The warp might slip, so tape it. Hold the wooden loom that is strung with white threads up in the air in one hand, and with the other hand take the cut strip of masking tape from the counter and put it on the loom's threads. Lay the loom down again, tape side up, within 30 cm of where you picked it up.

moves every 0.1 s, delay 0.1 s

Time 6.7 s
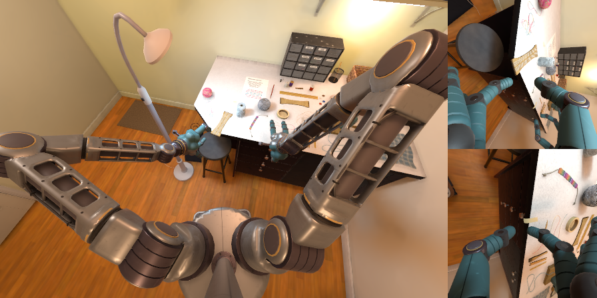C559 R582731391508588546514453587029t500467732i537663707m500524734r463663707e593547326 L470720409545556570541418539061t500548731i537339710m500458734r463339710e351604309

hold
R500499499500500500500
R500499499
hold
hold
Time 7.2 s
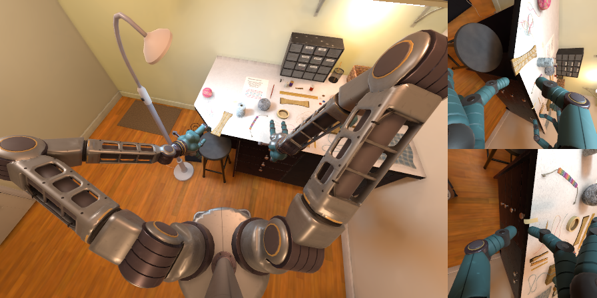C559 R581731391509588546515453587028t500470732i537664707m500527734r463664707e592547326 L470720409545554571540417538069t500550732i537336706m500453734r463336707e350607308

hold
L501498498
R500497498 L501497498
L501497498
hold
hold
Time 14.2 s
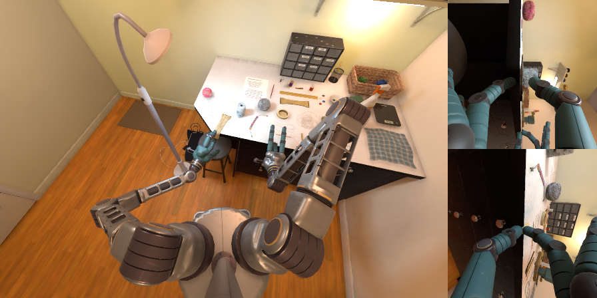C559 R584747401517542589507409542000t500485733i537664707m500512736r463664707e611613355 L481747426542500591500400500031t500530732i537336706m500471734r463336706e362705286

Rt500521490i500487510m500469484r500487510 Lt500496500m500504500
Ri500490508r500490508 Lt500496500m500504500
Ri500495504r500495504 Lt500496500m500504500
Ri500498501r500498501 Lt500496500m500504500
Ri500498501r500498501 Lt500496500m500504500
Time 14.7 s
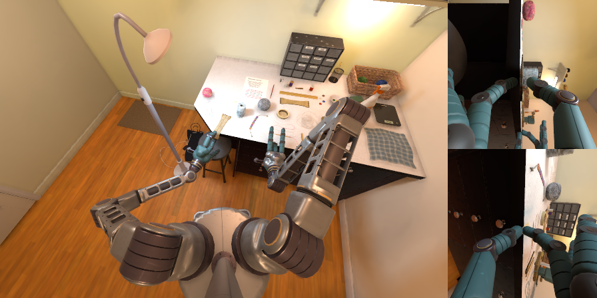C559 R584747401517542589507409542000t500486733i537645722m500512735r463645722e611613355 L481747426542500591500400500020t500525732i537336706m500476734r463336706e362705286

Lt500496500m500504500
Ri500495503r500495503 Lt500496500m500504500
Ri500494503r500494503 Lt500496500m500504500
Ri500494503r500494503 Lt500496500m500504500
Ri500495503r500495503 Lt500496500m500504500
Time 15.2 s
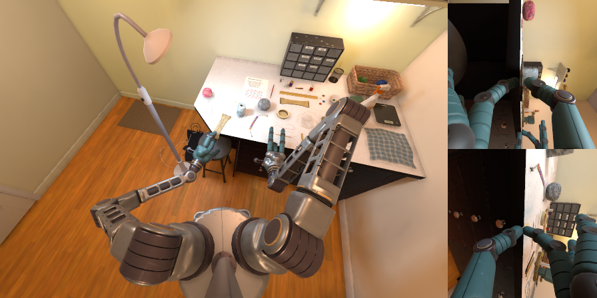C559 R584747401517542589507409542000t500486733i537638726m500512735r463638726e611613355 L481747426542500591500400500009t500519731i537336706m500482734r463336706e362705286

Ri500494503r500494503 Lt500496500m500504500
Ri500494503r500494503 Lt500496500m500504500
Ri500496502r500496502 Lt500496500m500499500
Ri500496501r500496501 Lt500499500m500502499
Ri500496501r500496501 Lt500493497i500505505m500514495r500505505
Lt500487494i500509508m500524490r500509508
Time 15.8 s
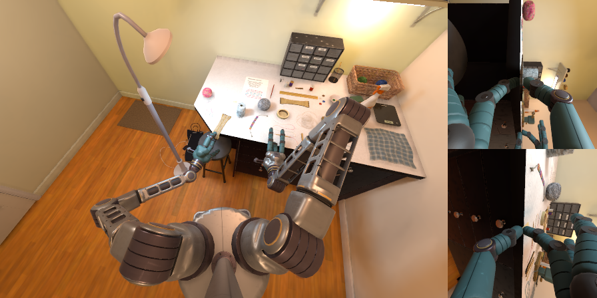C559 R584747401517542589507409542000t500487732i537630730m500512735r463630730e611613355 L481747426542500591500400500004t500515732i537336706m500483735r463336706e362705286

Ri500496501r500496501 Lt500483492i500510508m500529487r500510508
Lt500483492i500510508r500510508
Ri500498501r500498501 Li500510508m500527487r500510508
Lt500483492i500510507r500510507
Li500511507r500511507
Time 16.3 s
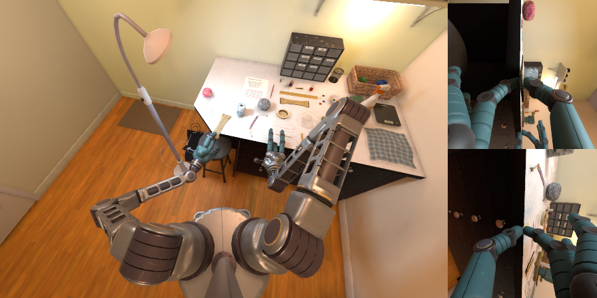C559 R584747401517542589507409542000t500487732i537624732m500512735r463624732e611613355 L481747426542500591500400500000t500514731i537348717m500487734r463348717e362705286

Li500511507r500511507
Li500511506r500511506
Li500511506r500511506
hold
Li500508504r500508504
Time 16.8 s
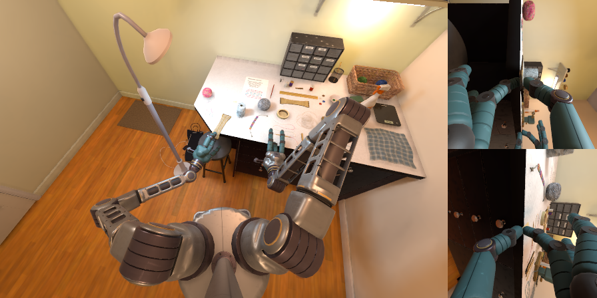C559 R584747401517542589507409541000t500487732i537624732m500512735r463624732e611613355 L481747426542500591500400500000t500514731i537366728m500487734r463366728e362705286

hold
Li500506502r500506502
hold
hold
hold
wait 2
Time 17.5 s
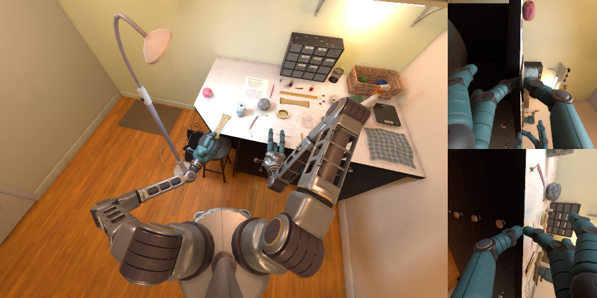C559 R584747401517542589507409542000t500487732i537624732m500512736r463624732e611613355 L481747426542500591500400500000t500514731i537376732m500487734r463376732e362705286

hold
hold
hold
Rm500469485
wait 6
L500494499
L500489499
L500483499
L500480499
L500477499
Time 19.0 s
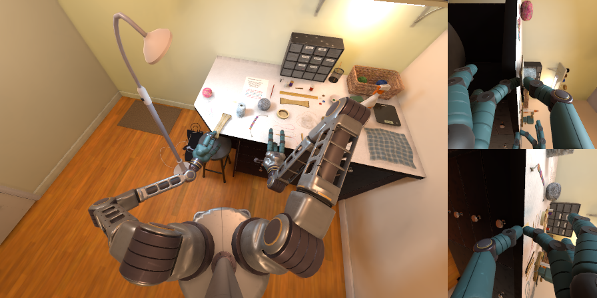C559 R584747401517542589507409541000t500487732i537624732m500512736r463624732e611613355 L481742426542500591500400500000t500514731i537376732m500487734r463376732e360704286

R500497499499500500500 L500478499
R500493501494500501500 L500480499
R500488502489500502500 L500483499501500499500
R500484504484500503500 L500485499
R500483504481500504500 L499489499
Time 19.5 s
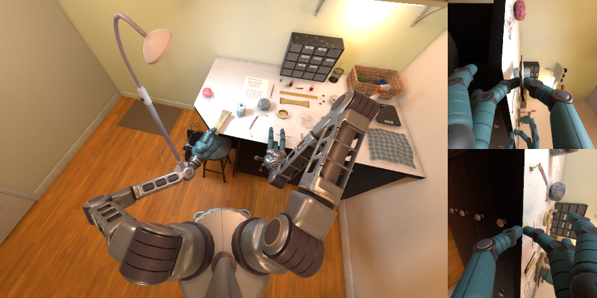C559 R584745401516551585509414550000t500487732i537624732m500512736r463624732e610603353 L481733426542500591500400500000t500514731i537376732m500487734r463376732e357698288

R501482505480499504500
R501482505480499504500 L500496499
R502483506480500503500
R502484506480500503500
R501484506480500503500
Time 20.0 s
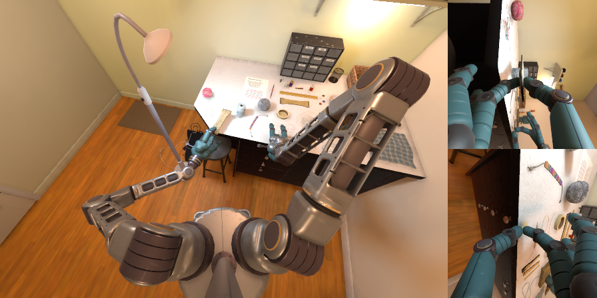C559 R585739404512577563514436576000t500487732i537624732m500512736r463624732e602568340 L481731426542500591500400500000t500514731i537376732m500487734r463376732e357697288

R501483505482500503500
R500483503485500503500
R498483503489500502500
R492482504494497500500
R484480505498493499500
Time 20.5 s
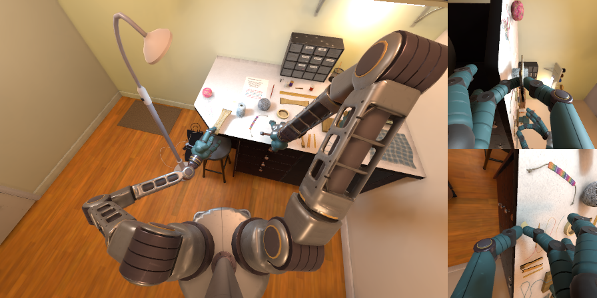C559 R585732406506591540516459590000t500487732i537624732m500512736r463624732e587550332 L481731426542500591500400500000t500514731i537376732m500487734r463376732e357698288

R476475508499488498500
R470470511499484498500
R466467513499482498500
R464470513499482498500
R462478514499483499500
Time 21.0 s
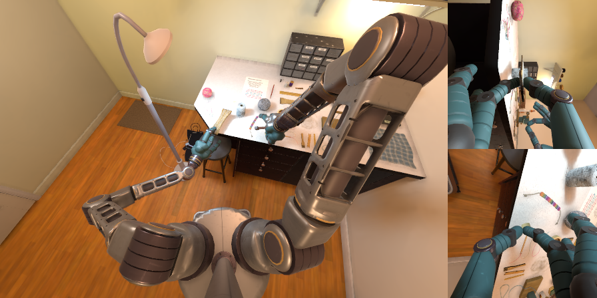C559 R570719411498592539492461592000t500487732i537624732m500512736r463624732e575541326 L482731426542500591499400500000t500514731i537376732m500487734r463376732e357698288

R460487515499483499500
R459493516499482499500
R458495517499482499500
R457495516499483500500
R457494516499483500500e486509514
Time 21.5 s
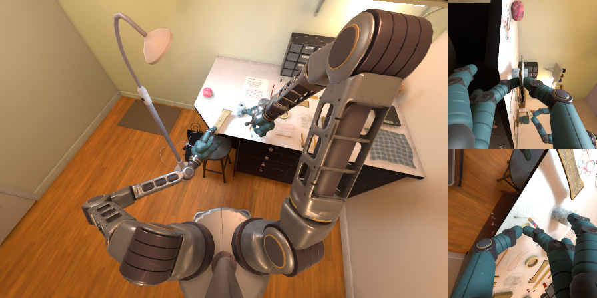C559 R549713420488593534462464586000t500487732i537624732m500512736r463624732e566539327 L482732426542500591500400500000t500514731i537376732m500487734r463376732e357698288

R458494516500482500500
R458494517500482500500
R458495516500483500500
R458495517500483500500
R457495516499483500500
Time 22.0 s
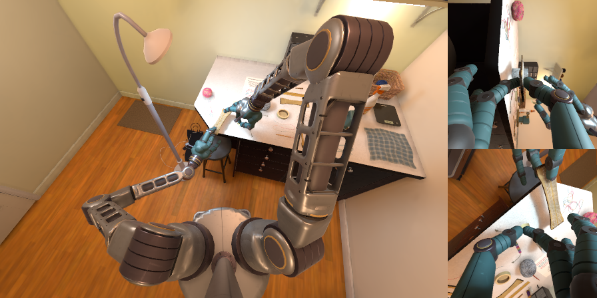C559 R526711428480594526437467570000t500487732i537624732m500512736r463624732e558544334 L482731426542500591500400500000t500514731i537376732m500487734r463376732e357697288

R457496517499483500500
R456501518500484501500
R456507518501485501500e483525524
R458510516501487501500e482526523
R464510513501489501500
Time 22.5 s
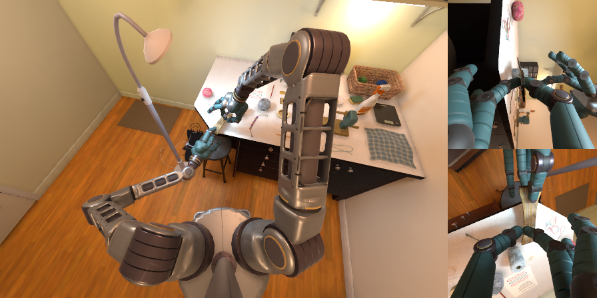C559 R504713437474595516419469549000t500487732i537624732m500512736r463624732e550552343 L482731426542500591500400500000t500514731i537376732m500487734r463376732e357697288

R473508509501492501500
R482505506501495501500
R492502502501498501500
hold
R502498499
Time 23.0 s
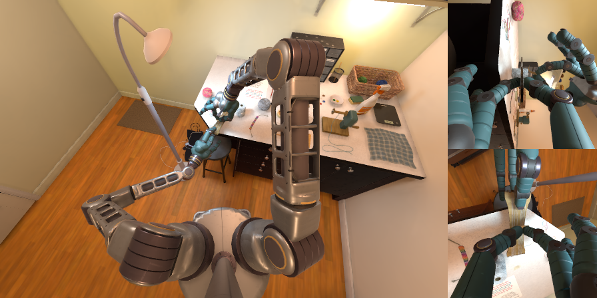C559 R493716441473595513413470540000t500487732i537624732m500512736r463624732e544560349 L482731426542500591500400500000t500514731i537376732m500487734r463376732e357697288

R502497499501500501500
hold
R501499499
hold
hold
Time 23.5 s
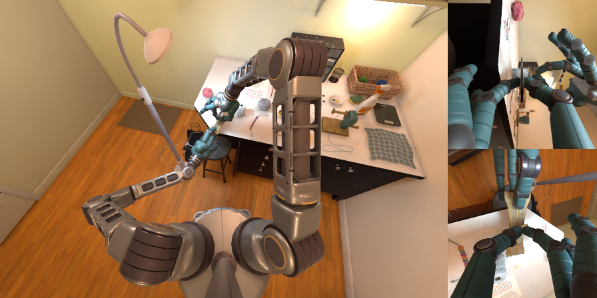C559 R493716441472595514414469540000t500487732i537624732m500512736r463624732e545560349 L482731426542500591499400500000t500514731i537376732m500487734r463376732e357697288

hold
L502498499
hold
hold
hold
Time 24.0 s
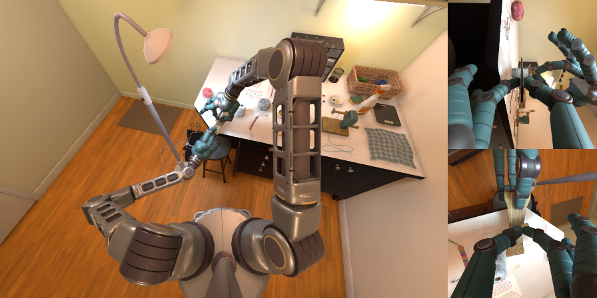C559 R493716441472595513414469540000t500487732i537624732m500512736r463624732e545560349 L482731426542500591499400500000t500514731i537376732m500487734r463376732e357697288

hold
hold
hold
hold
hold
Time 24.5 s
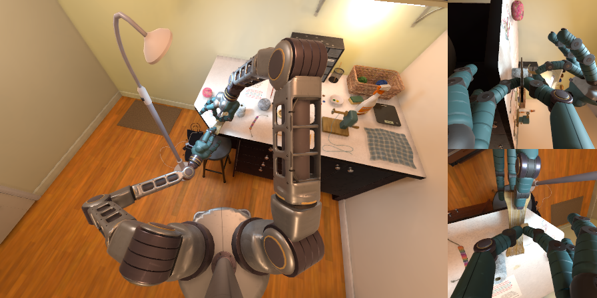C559 R493716441472595513414469540000t500487732i537624732m500512736r463624732e545560349 L482731426542500591499400500000t500514731i537376732m500487734r463376732e357697288

hold
hold
hold
hold
hold
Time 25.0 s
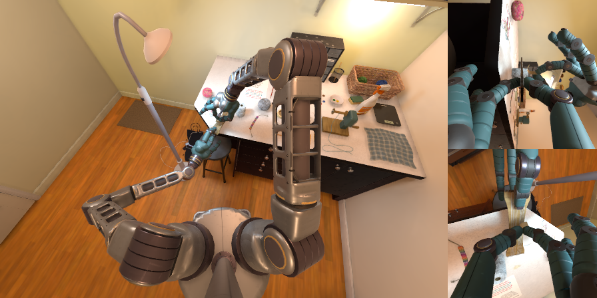C559 R493716441472595513414469540000t500487732i537624732m500512736r463624732e545560349 L482731426542500591499400500000t500514731i537376732m500487734r463376732e357697288

hold
hold
hold
hold
hold
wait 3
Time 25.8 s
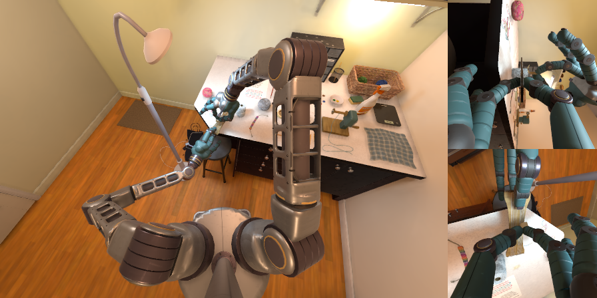C559 R493716441472595513414469540000t500487732i537624732m500512736r463624732e545560349 L482731426542500591499400500000t500514731i537376732m500487734r463376732e357697288

hold
hold
hold
hold
hold
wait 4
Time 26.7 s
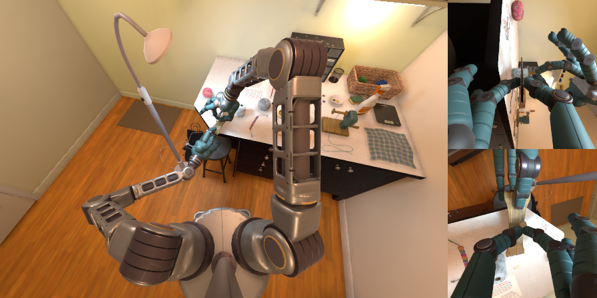C559 R493716441472595513414469540000t500487732i537624732m500512736r463624732e545560349 L482731426542500591499400500000t500514731i537376732m500487734r463376732e357697288

hold
hold
hold
hold
hold
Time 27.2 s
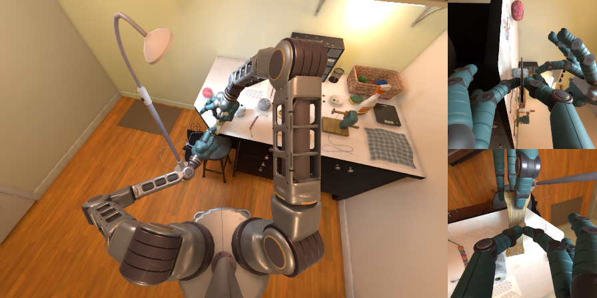C559 R493716441472595513414469540000t500487732i537624732m500512736r463624732e545560349 L482731426542500591499400500000t500514731i537376732m500487734r463376732e357697288

hold
hold
hold
hold
hold
hold
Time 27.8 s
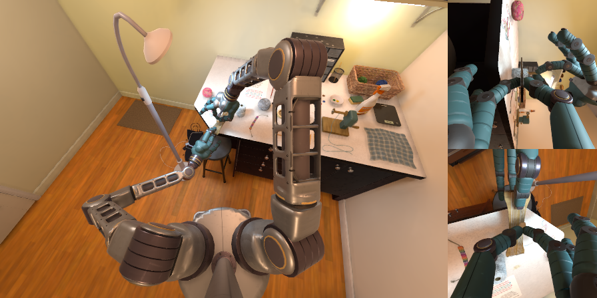C559 R493716441472595513414469540000t500487732i537624732m500512736r463624732e545560349 L482731426542500591499400500000t500514731i537376732m500487734r463376732e357697288

hold
hold
hold
hold
hold
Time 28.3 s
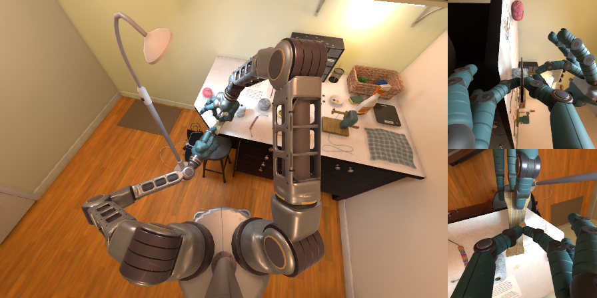C559 R493716441472595513414469540000t500487732i537624732m500512736r463624732e545560349 L482731426542500591499400500000t500514731i537376732m500487734r463376732e357697288

hold
hold
hold
hold
hold
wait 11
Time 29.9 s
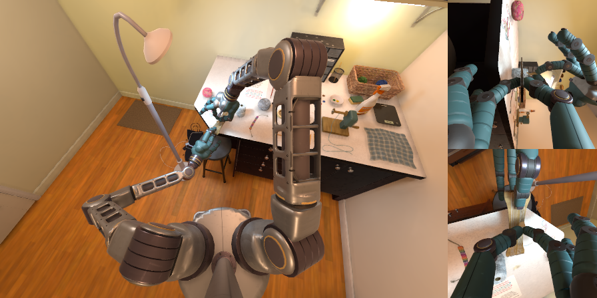C559 R493716441472595513414469540000t500488732i537624732m500512736r463624732e545560349 L482731426542500591499400500000t500514731i537376732m500487734r463376732e357697288

hold
hold
hold
hold
hold
R501499499498504500500
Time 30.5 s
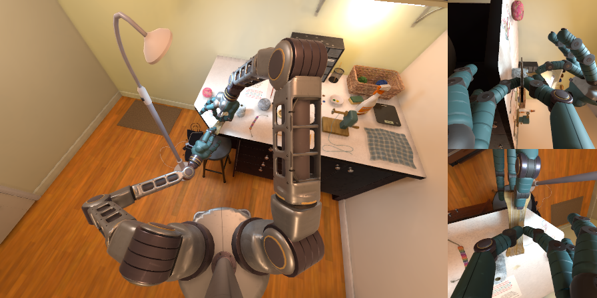C559 R493716441472595513414469540000t500488732i537624732m500512736r463624732e545560349 L482731426542500591499400500000t500514731i537376732m500487734r463376732e357697288

R501500498497508501500
R500501498496511501500 L501498499
R501501498496512502500
R501501499497510501500
R502502499498507501500
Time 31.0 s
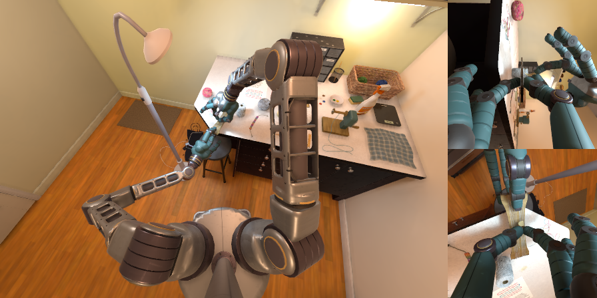C559 R492717441472595512421470553000t500488732i537624732m500512736r463624732e542561350 L482731426542500591499400500000t500514731i537376732m500487734r463376732e358697288

hold
hold
hold
R501498499500500500500
hold
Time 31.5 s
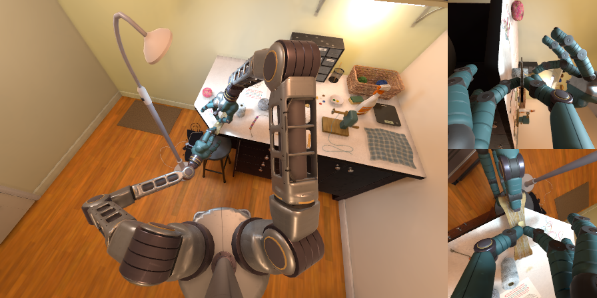C559 R493718441472595512425471559000t500488732i537624732m500512736r463624732e542561350 L482731426542500591499400500000t500514731i537376732m500487734r463376732e357697288

hold
hold
R500498499502500499500
R498498499504500498500
R497498498505500497500
R498498498505500497500
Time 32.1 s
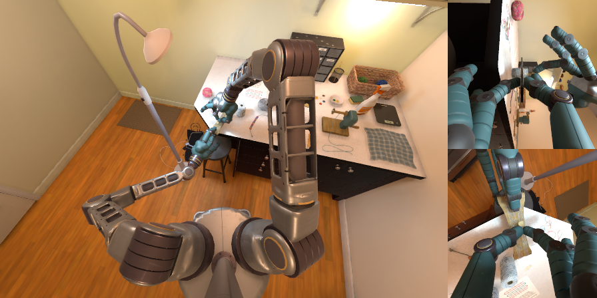C559 R492718441474595515424470558000t500488732i537624732m500512736r463624732e540560349 L482731426542500591499400500000t500514731i537376732m500487734r463376732e357697288

R499499499
R500501499
R502503499500500499500 L502498499
R503503499499500499500
R503503497498500498500
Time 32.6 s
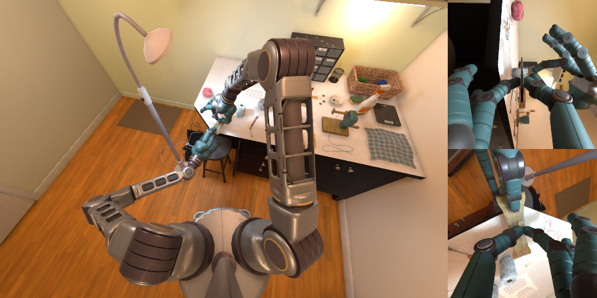C559 R491719441477595518423470557000t500488732i537624732m500512736r463624732e537559348 L482731426542500591499400500000t500514731i537376732m500487734r463376732e357697288

R505503497
R505504496499500498500
R506503496499500498500
R505502496498500498500
R504501497499500498500
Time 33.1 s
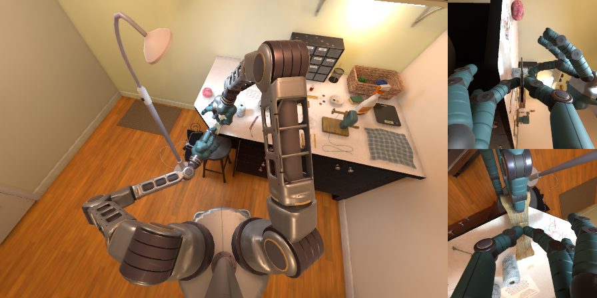C559 R494722440480597516422474558000t500488732i537624732m500512736r463624732e535560348 L482731426542500591499400500000t500514731i537376732m500487734r463376732e358697288

R503500498
hold
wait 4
R502499499
hold
R502498499
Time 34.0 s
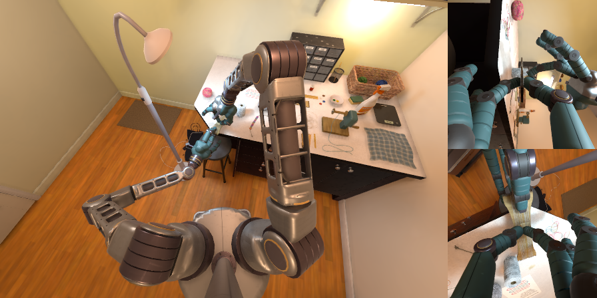C559 R495722439481597515422476558000t500488732i537624732m500512736r463624732e533561349 L482731426542500591499400500000t500514731i537376732m500487734r463376732e358697288

hold
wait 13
Rt500517492i500502499m500471485r500502499
Rt500505496i500516492m500486491r500516492
R502499499t500490499i500522488m500506497r500522488
Rt500482500i500530482m500515499r500530482
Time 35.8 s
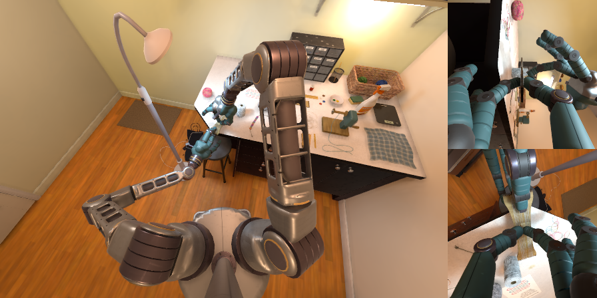C559 R495722439481597515422476558000t500488732i537627731m500512736r463627731e534561349 L482731426542500591499400500000t500514731i537376732m500487734r463376732e358697288

Rt500480501i500521486m500518500r500521486
Rt500482501i500518486m500514501r500518486
Rt500488501i500511491m500505501r500511491
Rt500492500r500507494
R501498498t500501500
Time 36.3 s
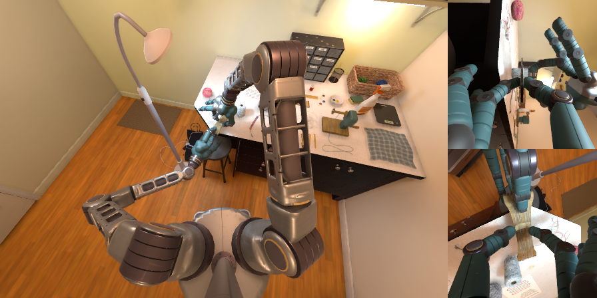C559 R495723439481597515422476558034t500466732i537661709m500529734r463661709e534561349 L482731426542500591499400500000t500514731i537376732m500487734r463376732e358697288

R502499498500500501500t500505500m500499500
R503500497501500502500t500506500
R505501497503500504500
R506502496505500506500
R507503495505500508500
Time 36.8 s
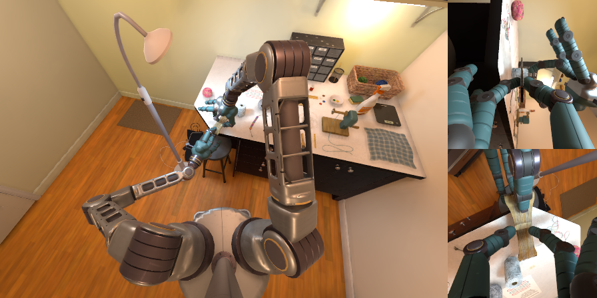C559 R496723439479596516423473557031t500469732i537665706m500528735r463664707e537560349 L482731426542500591499400500000t500514731i537376732m500487734r463376732e358697288

R507504494506500509500
R508504495507500510500e551507505
R508504495508500511500e558512505
R509503495507500511500e563517505
R510502495506500511500e566522504
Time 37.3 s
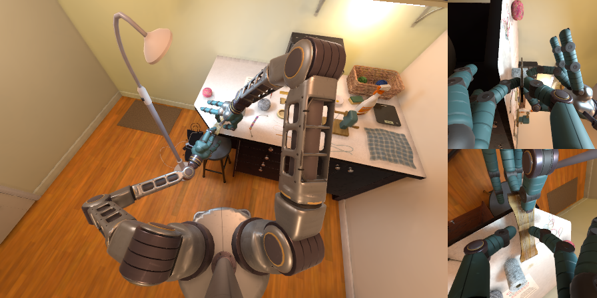C559 R498726437466590527428456553031t500469732i537665706m500528735r463664707e558561350 L482731426542500591499400500000t500514731i537376732m500487734r463376732e357697288

R510500495505500509500e562523502
R511500495504500507500e554522499
R512498493e539516497
R513497493501500503500e526508496 L500498499
R509496494e514504498
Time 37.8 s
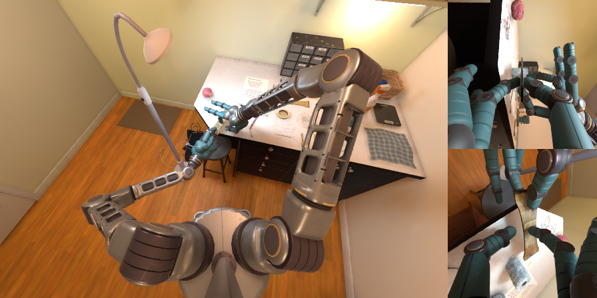C559 R502727435456583534433444549031t500469732i537665706m500528735r463664707e583568349 L482731426542500591500400500000t500514731i537376732m500487734r463376732e357697288

Re506504501
L500499499
hold
hold
R501498499
